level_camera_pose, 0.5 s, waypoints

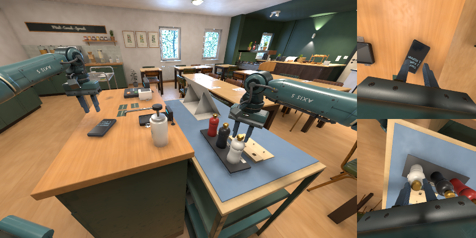R 243 297 367, 1 100 0, -74 1 67, 32. L -386 235 481, 1 100 1, -98 1 -20, 34. Base. Camera 1308, 0 51 86, 100 0 0
R561574342501600500426501567032 L403559370501600501402501480034 B500500500

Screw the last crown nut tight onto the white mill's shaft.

R561574342501600500440500580000
